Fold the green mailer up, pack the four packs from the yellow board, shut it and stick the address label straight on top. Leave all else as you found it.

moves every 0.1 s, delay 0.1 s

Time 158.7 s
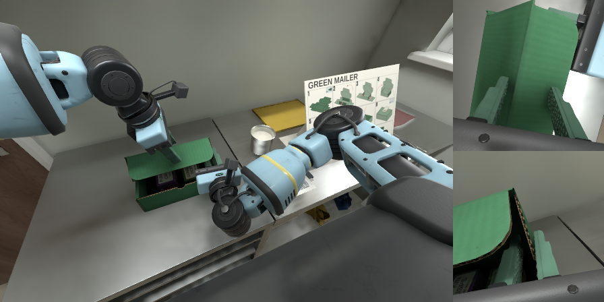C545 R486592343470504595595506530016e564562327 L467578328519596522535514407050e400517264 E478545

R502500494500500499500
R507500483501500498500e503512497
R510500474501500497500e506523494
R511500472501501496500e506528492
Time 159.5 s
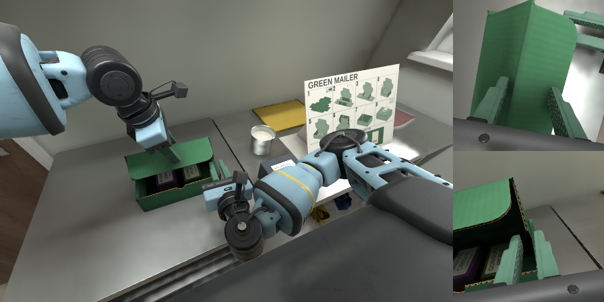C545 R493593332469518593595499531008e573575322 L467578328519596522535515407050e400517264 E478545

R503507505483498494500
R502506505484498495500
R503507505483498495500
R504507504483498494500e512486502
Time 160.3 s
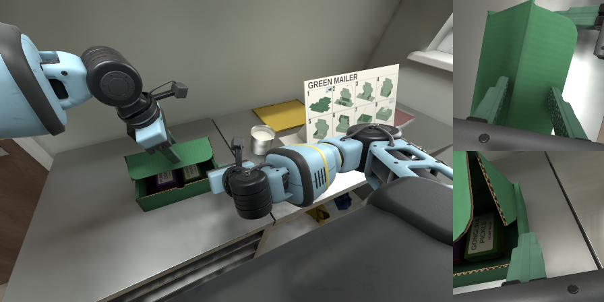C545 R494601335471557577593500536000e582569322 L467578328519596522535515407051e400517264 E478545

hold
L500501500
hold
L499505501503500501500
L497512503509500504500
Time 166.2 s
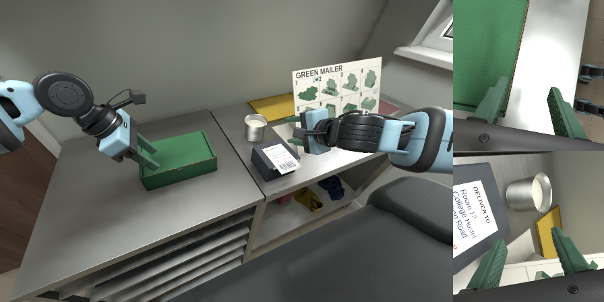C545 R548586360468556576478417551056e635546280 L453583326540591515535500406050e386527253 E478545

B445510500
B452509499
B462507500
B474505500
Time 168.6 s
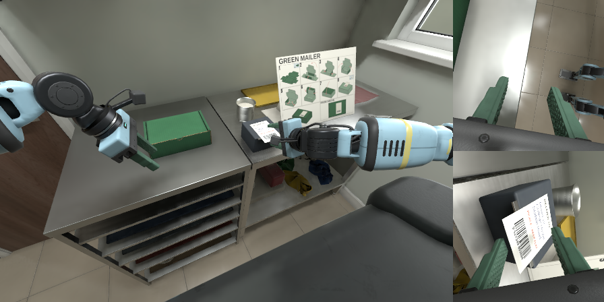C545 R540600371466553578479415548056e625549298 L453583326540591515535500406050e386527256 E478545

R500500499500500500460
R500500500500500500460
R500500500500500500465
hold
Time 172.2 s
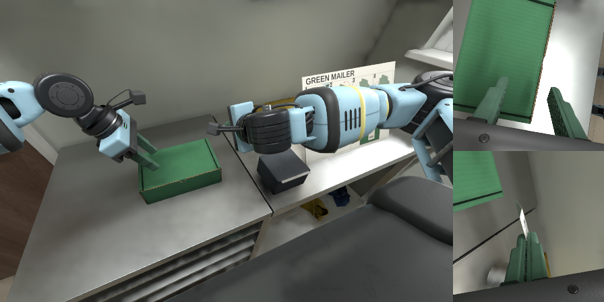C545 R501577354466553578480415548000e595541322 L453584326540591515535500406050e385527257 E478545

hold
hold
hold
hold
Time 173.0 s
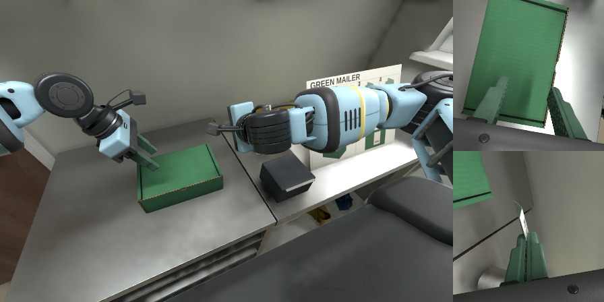C545 R501577354466552578480415548000e595541321 L453584326540591515535500406050e386527256 E478545

hold
hold
R482502490
R463504479501501500500
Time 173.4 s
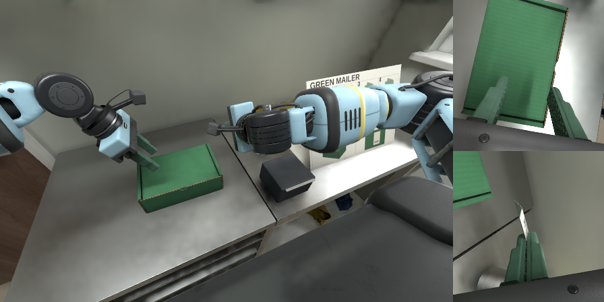C545 R501577354466552578480415548000e595541321 L453583326540591515535500406050e386527256 E478545

R455505475501502500500
R455505475501502500500e441502513 L499501502500500500474
R457505476e442501508 L499505511
R458505476501501501500e443504504 L498509520500501500500
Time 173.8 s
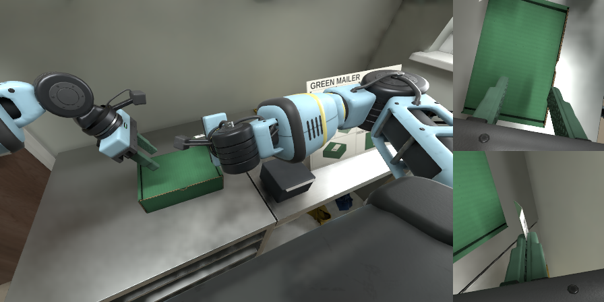C545 R483579345468551580481414548000e573543328 L453584327540591515535500406045e386527257 E478545

R460509476501501501500e445508499 L497512525
R463512477501501500500 L497510525
R478520481 L498505515
R494530486 L500503504
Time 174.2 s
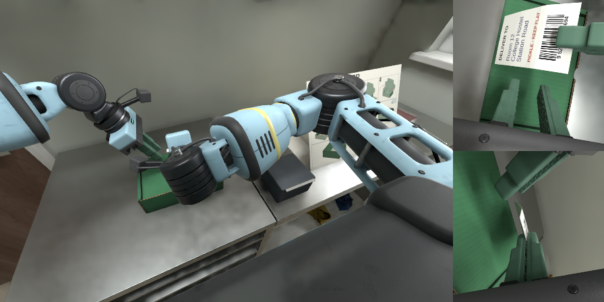C545 R465584334469550581482413546000e546548328 L452588337540591515534500406024e392532263 E478545

R502529489
R504526490 L501500500
R504522490
R503518492e496508498
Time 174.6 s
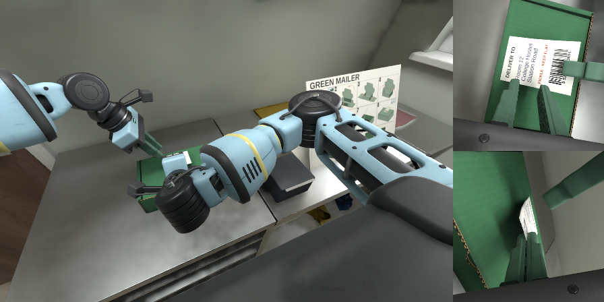C545 R465595330469550581482413546000e545554327 L452588338540591515535500406024e391532263 E478545

R501510496
hold
R500500500500500500500
hold
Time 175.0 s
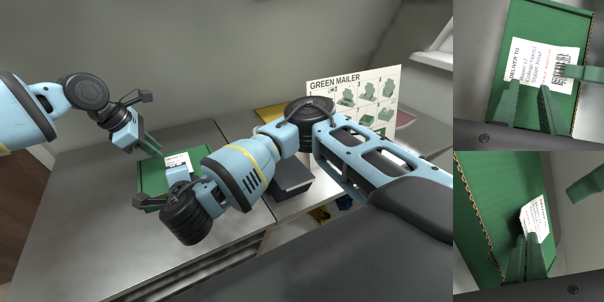C545 R465599328469550581482413546000e544556326 L452588338540591515535500406024e392532263 E478545

L502502501
L513512508
L524523515
L526528516
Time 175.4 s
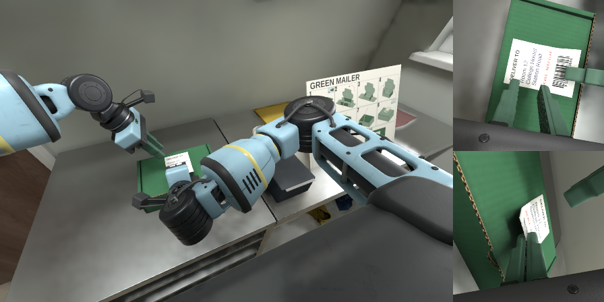C545 R466599328469550581482413546000e544556327 L456592340540591515534500406024e396536267 E478545

L520526513e520513514
L510522507e512509508
L503517502
L500510500
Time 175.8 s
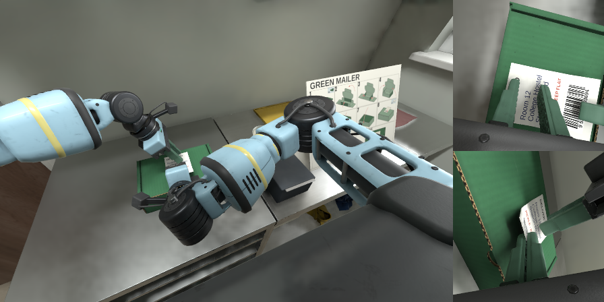C545 R465599328469550581482413546000e544556327 L463602345540591515535500406025e402540271 E478545

R500499500500500500514
R500498500
R501495499
R504490490
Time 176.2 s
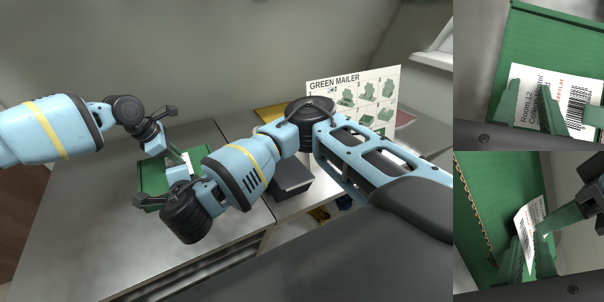C545 R465599328469550581482413546014e544556327 L463603345540590515535501406024e402540271 E478545

R510487484500500500526
R522485490498500499500
R533483502496501498500 L501505498
R540483510495501498500e544483507 L506497486
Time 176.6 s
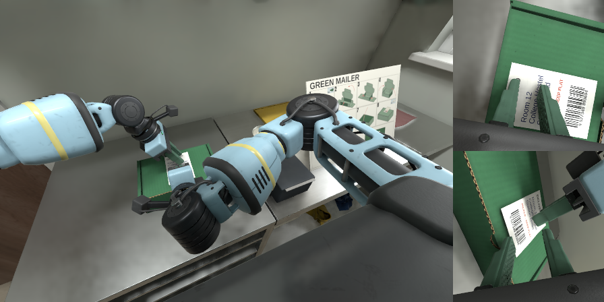C545 R471594323469551580481414547040e546554328 L463602345540590516535501406024e402540271 E478545

R542484512494500498500 L510489473
R542483511494500498500 L511490468
R539483509495500498500 L510499470
R524491506497500498500 L507511482e495498496
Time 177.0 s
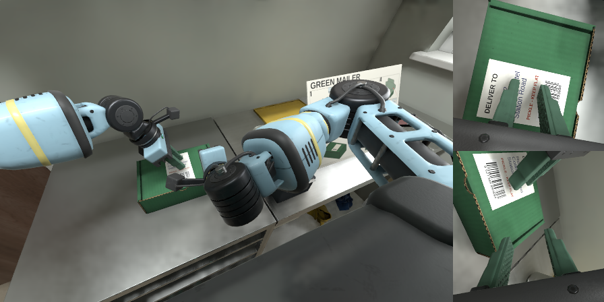C545 R488587327471558576479419554040e567547329 L466600335540591515535501406024e397536267 E478545

R508498503 L502515495
L500511500
hold
R500500501
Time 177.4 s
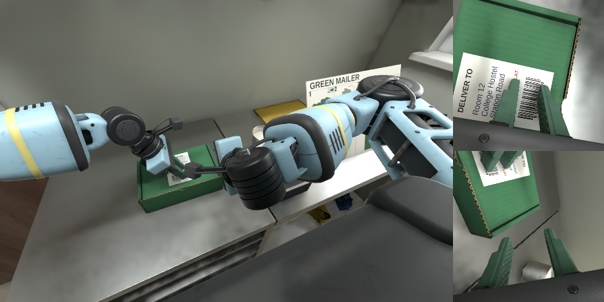C545 R495584329472561574478421557040e576545328 L468603331540590516535501406024e396536267 E478545

hold
hold
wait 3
R499500502
hold
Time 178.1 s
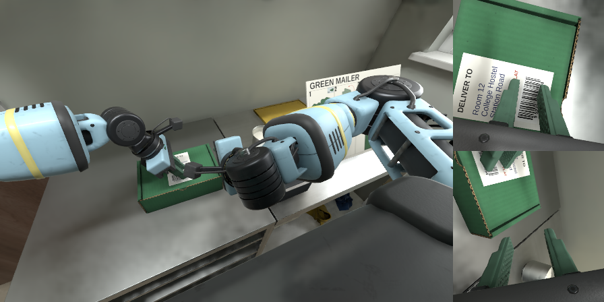C545 R495584329472561574478421557040e576545328 L468603331540590516535501406024e395536267 E478545

hold
hold
R512496509496500499520 L495489499499500500536
R525491518493500498500 L490473497
R531487521493500497500e547485485 L480467495e486483486
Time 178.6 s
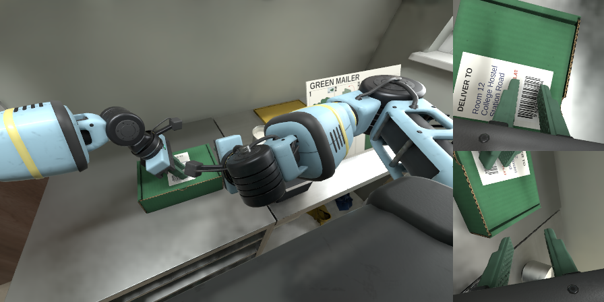C545 R496584330472563573477422558042e579545327 L467602330540590515535500406030e395536266 E478545

R528489519493500497500e540486485 L469476490e480487481
R516493512 L462481489e477492478
R504498504498500500500 L461483489e477495477
L462482489e479496477
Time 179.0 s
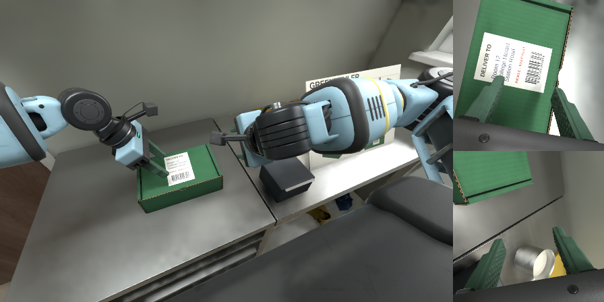C545 R507579338475570567475429565060e595540321 L455590327540590515535501406060e386530258 E478545

L465484489e482496478
L479489494
L493498498
hold
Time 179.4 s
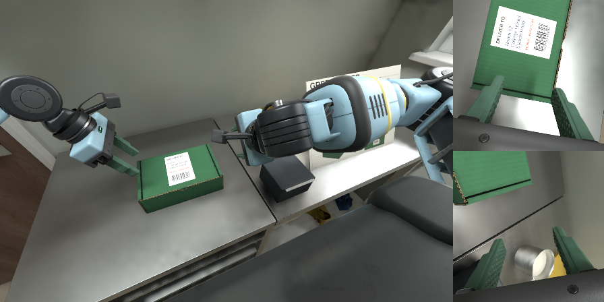C545 R507579338474570566475429566060e596540321 L441583323540590515535501406060e379529250 E478545

hold
hold
hold
R500500499 L500500500
R501501499
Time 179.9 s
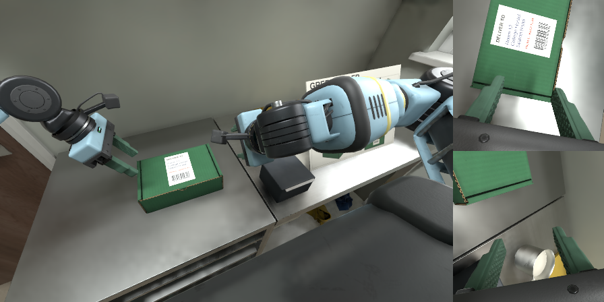C545 R507579338474570566475429566060e596540321 L441584323540590515535500406060e379528249 E478545

hold
hold
hold
hold
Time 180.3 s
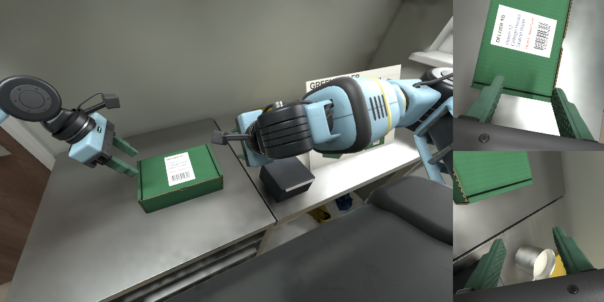C545 R507579337474570566475429566060e596540321 L441584323540590515535500406060e379528249 E478545

hold
hold
hold
hold
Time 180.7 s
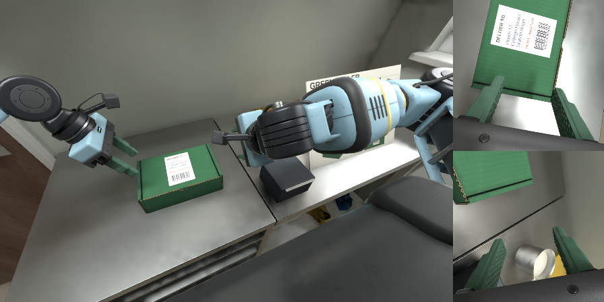C545 R507579337474570566475429566060e596540321 L441584323540590515535500406060e379528249 E478545

done
